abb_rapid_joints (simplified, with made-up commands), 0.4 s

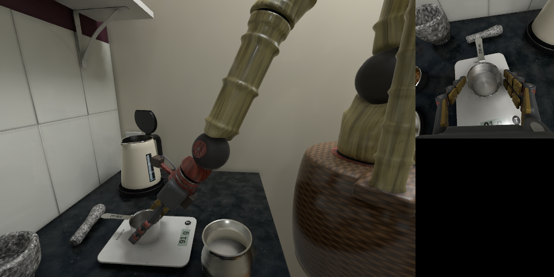R joints -61 -6 89 71 51 -18 150, 371 483 55, 49 40 -77, 61 -79 -1, 96. Torso joints 397. Camera -79 620 400, 77 -59 -25, -61 -79 -1
MoveAbsJ [-61.4,-6.0,89.2,71.3,50.7,-18.4,149.7], v10, fine, tool0;
g_MoveTo 96.2;
Set_torso [397.2];

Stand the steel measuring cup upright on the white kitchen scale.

MoveAbsJ [-62.7,-12.5,84.3,81.6,55.3,-18.3,146.1], v150, fine, tool0;
